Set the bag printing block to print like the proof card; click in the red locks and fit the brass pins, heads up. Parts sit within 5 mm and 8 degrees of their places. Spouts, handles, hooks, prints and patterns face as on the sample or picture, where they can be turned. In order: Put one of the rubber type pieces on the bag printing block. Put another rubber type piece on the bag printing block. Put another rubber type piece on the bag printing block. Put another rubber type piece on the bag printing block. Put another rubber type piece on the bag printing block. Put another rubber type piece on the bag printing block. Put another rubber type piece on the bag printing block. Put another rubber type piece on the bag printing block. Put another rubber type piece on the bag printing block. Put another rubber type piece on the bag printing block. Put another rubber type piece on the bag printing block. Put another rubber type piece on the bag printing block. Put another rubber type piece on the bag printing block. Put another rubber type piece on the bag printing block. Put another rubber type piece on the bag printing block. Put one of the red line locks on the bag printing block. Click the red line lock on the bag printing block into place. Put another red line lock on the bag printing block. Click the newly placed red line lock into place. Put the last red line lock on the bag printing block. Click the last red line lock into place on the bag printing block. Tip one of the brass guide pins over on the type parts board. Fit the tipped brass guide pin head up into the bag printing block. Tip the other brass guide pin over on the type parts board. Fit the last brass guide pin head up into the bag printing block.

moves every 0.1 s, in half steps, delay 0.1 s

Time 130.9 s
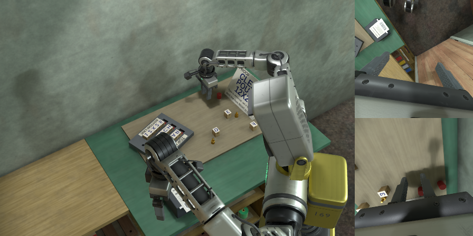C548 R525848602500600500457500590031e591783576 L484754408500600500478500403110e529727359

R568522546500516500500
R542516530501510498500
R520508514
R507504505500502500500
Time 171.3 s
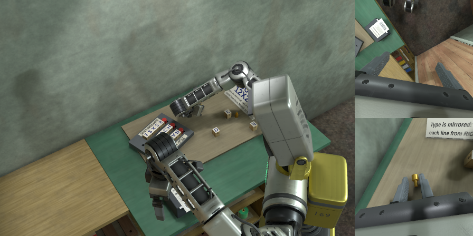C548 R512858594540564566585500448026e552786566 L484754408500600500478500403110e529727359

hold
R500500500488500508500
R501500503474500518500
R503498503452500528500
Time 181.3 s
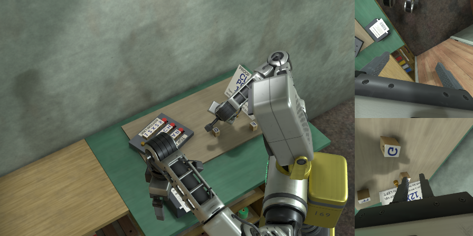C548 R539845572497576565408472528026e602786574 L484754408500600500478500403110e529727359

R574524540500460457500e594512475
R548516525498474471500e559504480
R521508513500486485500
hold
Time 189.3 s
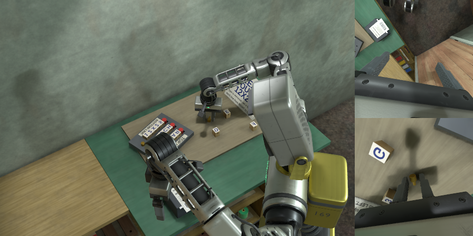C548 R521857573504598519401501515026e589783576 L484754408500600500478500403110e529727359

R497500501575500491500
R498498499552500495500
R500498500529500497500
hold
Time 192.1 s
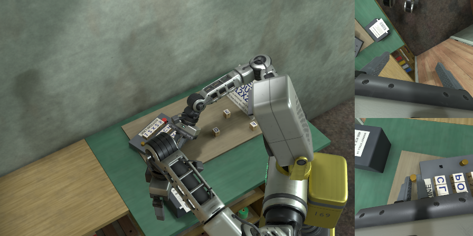C548 R478844520455572447421495561013e567788573 L484754408500600500478500403110e529727359

R422512540485504505500
R451516530
R476516516
R493510508500500500500
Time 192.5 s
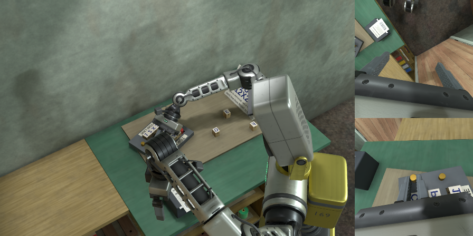C548 R464846526452564440422500563013e559793569 L484754408500600500478500403110e529727359

R499504504
hold
hold
R500502500
R501506503
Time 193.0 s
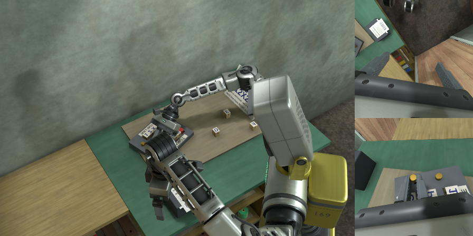C548 R463847527452564440422500563013e559794569 L484754408500600500478500403110e529727359

R501510503
R501510503
R500510500
R500512500
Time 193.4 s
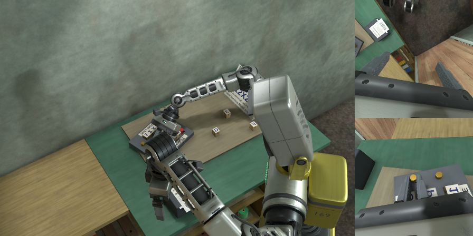C548 R464849527452564440422500563013e559795569 L484754408500600500478500403110e529727359

R500514500
R501518503
R501522503
R502524501
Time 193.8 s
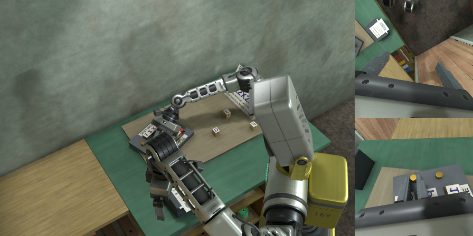C548 R463850527451563440422500563013e559796569 L485754408500600500478500403110e529727359

R502524501
R502524501
R502522501
R502522501
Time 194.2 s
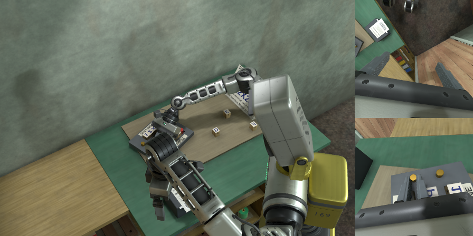C548 R463852527451563440422500563013e559797568 L485754408500600500478500403110e529727359

R502524501
hold
hold
R502512501e498490499
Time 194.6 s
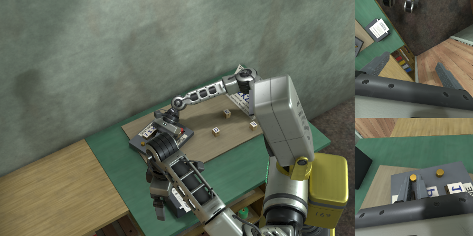C548 R463852527451562439422499563013e559797568 L485754408500600500478500403110e529727359

R502502501504500495510
R502500501503500497509
hold
hold
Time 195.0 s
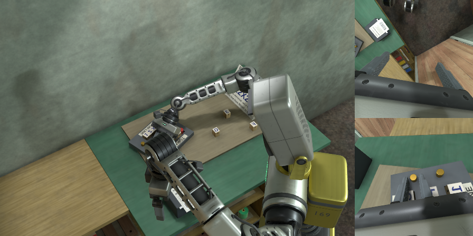C548 R463852527452564440422500563022e558795569 L484754408500600500478500403110e529727359

hold
hold
R500484500
R501466498503498499500
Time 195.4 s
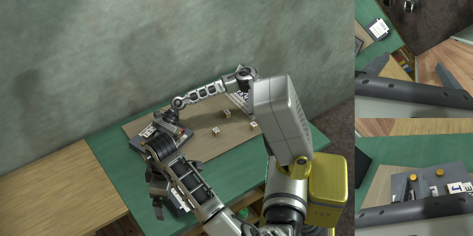C548 R464852527452564441422500563022e558795569 L484754408500600500478500403110e529727359

R507440492512492498500
R516418482527484498540
R528406466546470497540
R541408452563458493540
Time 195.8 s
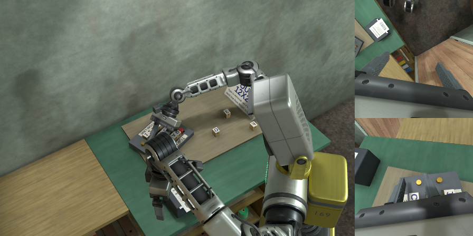C548 R467835523460576448415490552062e558784570 L484754408500600500478500403110e529727359

R547424446569448489540
R551444447568444482529e442418456
R551470447563440476500
R548488450555442475500
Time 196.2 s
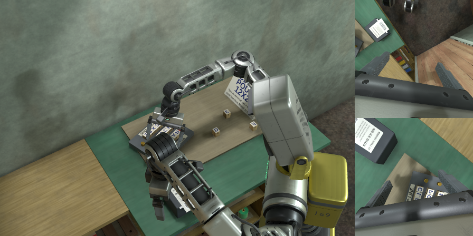C548 R477823512485597481401486507109e547767561 L484754408500600500478500403110e529727359

R536500463539454477500
R524502477526470482500
R513502490513484490500
R503500497
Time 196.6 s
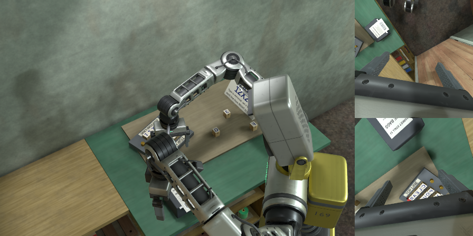C548 R483823507500600501402500481109e538763552 L484754408500600500478500403110e529727359

hold
hold
hold
hold
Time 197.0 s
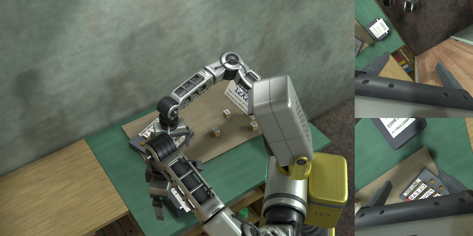C548 R483823507500600500402500480109e538763552 L484754408500600500478500403110e529727359

hold
hold
hold
hold
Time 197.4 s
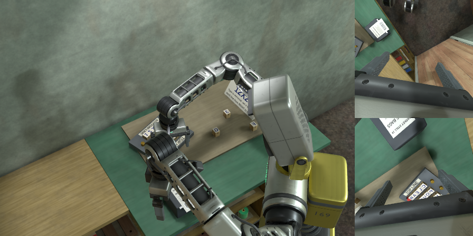C548 R483823507500600500402500480109e538763552 L484754408500600500478500403110e529727359

hold
hold
hold
hold
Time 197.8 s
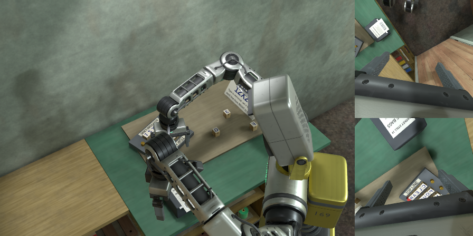C548 R483823507500600500402500480109e538763552 L484754408500600500478500403110e529727359

done
